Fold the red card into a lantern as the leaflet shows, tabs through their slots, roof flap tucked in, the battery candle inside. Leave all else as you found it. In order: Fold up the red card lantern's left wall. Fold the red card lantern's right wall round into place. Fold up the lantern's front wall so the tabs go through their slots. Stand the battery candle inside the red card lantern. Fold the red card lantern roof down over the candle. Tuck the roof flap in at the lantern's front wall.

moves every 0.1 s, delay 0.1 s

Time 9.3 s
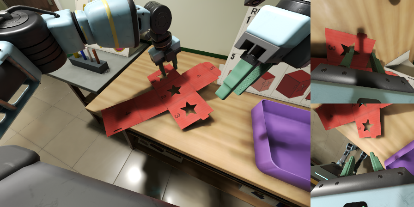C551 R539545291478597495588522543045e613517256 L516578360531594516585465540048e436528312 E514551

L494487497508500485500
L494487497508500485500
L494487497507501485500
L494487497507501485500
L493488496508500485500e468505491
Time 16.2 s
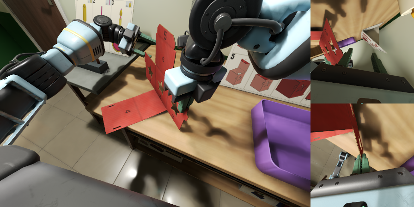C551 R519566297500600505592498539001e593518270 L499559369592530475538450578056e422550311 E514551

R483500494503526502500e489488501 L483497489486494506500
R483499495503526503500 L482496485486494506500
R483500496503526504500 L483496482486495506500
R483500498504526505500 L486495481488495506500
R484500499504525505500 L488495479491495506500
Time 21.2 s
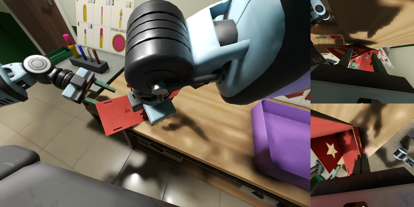C551 R496569299490593535544536417001e578509272 L461578319587547486529473592056e363548269 E514551

L527469491
L531474494e511498518
L532480498e513498521
L528486501
L522491503
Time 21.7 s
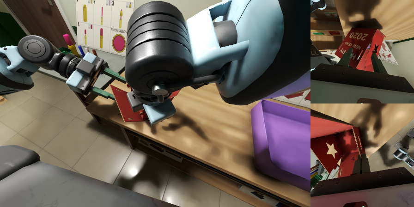C551 R496569299490593535543536417001e578509272 L476564315587547486529473592056e367547276 E514551

L516495504
L512498503
L506499502
hold
L500500501
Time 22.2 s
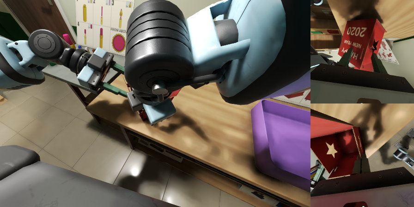C551 R496569299490593535543535417001e578509272 L483562317587547486529473592056e371547283 E514551

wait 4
L500501501
hold
hold
hold
L503500502
L506499504
L507499504
L506500503
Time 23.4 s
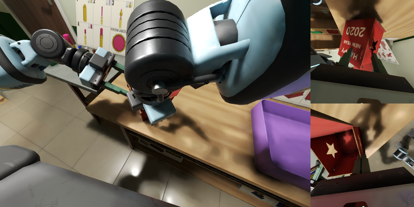C551 R496569299490593535543535417001e578509272 L484562318587547486529473592056e373548284 E514551

L504500502
hold
L498500499
R500503503499499499500 L493500498
R504499514491500496500 L482496502
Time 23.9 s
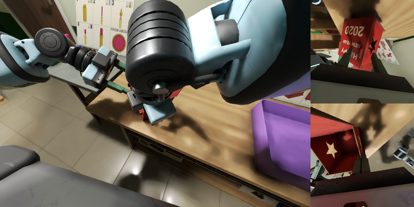C551 R496569299490593535543536417001e578509272 L485562318587547486529473592056e373548285 E514551

R510495526483500493500 L472491508
R517495535481500494500 L467489521
R524497538483500495500 L467489531
R524501533487500496500 L468489535
R518504524491500497500 L470490533e503496504
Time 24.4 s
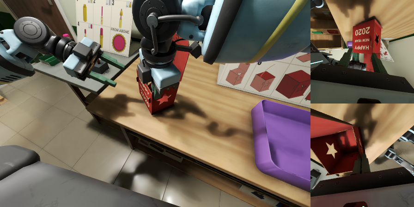C551 R504567313499600509545508411001e574514275 L471557326587547487529473592056e370547280 E514551

R509503513496500498500 L481494520
R502501504499500499500 L494498507
R500500500
hold
R500500500499500500529 L500501502500500501524
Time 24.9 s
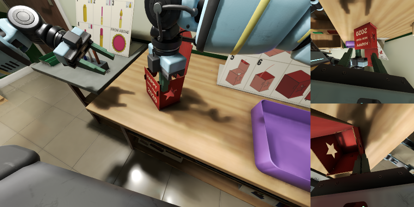C551 R508568320502600501545500411001e571516277 L462555335587547486529473592056e371546282 E514551

R500500500 L500502510502501510500
R500497500500500500500 L500504518504501520500
R500487500 L500504523505501525500
R500476499 L498504524505500526500
R503468494500501503500 L498503523505500526500
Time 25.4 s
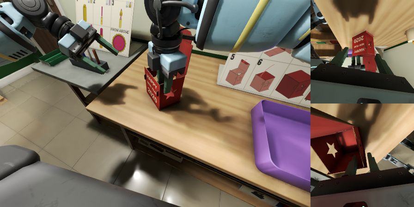C551 R508566320502600500545499411030e571515276 L462556341573567488536477590080e378542290 E514551

R507465486499503507500e521484489 L498503523505501525500
R516471473499505514500 L498502524506501525500
R523479462499507520500 L497502524506501526500e533475518
R530484464498509525500e575515472 L497501523506501526500e536476516
R533486474497510527500 L497501523506500526500e538480516
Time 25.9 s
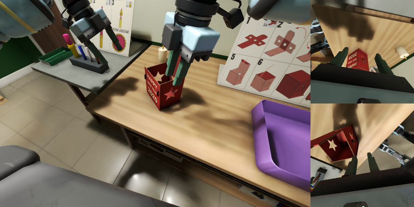C551 R514550309483599500538507408030e589510269 L460557354535594495546488588080e395530302 E514551

R537488494497510527500 L497500524506501525500e539482513
R540494513497510527500 L496501523505501524500e539485511
R541495527498509526500 L498500515503500515500
R539496531498508523500 L499501506501500506500
R524497520499506514500
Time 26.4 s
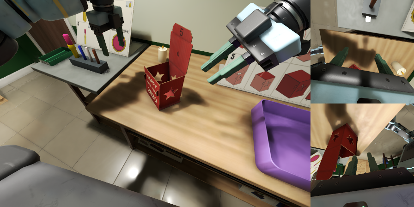C551 R534545308439579504515517403030e618526253 L459557365495600503548500587080e413523308 E514551

R508499508
R500500501 L500500499
hold
hold
hold
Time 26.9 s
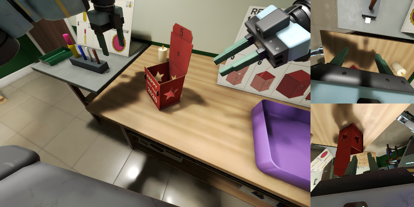C551 R541544314430571507508517402030e621531251 L459557366494600503549500587080e414522308 E514551

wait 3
B500501499
B500503497
R500500500 B500506494
L500500500 B500509491
B500513487
B500516484
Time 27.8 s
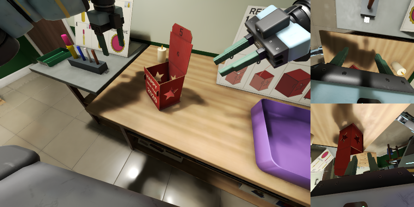C551 R541544314430571507508517402030e621531251 L459557366494600503549500587080e414522308 E514551

B500518481
B501521479
B501524476
B501526473
B500529470
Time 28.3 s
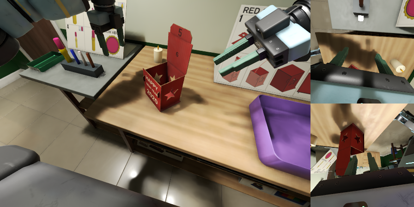C551 R541544314430571507508517402030e621531251 L459557366494600503549500587080e414522308 E514551

B500531468
B501533467
B502534465
B501536463
B501537462
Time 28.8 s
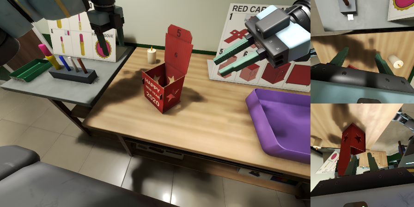C551 R541544314430571507508517402030e621531251 L459557366494600503549500587080e414522308 E514551

B501538461
B502539460
B502540459
B501540459
B501539459
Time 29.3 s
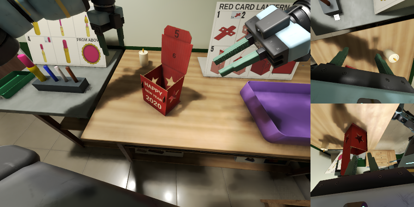C551 R541544314430571507508517402030e621531250 L459557366494600503549500587080e414522308 E514551

B501539460
B501539461
B502538461
B502537462
B501536463
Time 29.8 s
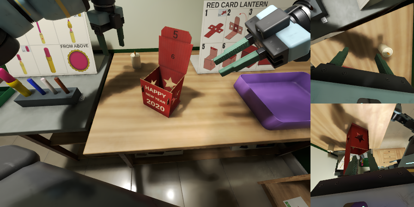C551 R541544314430571507508517402030e622531251 L459557366494600503549500587080e414522308 E514551

B501534465
B501532467
B501530469
B500528471
B500526474
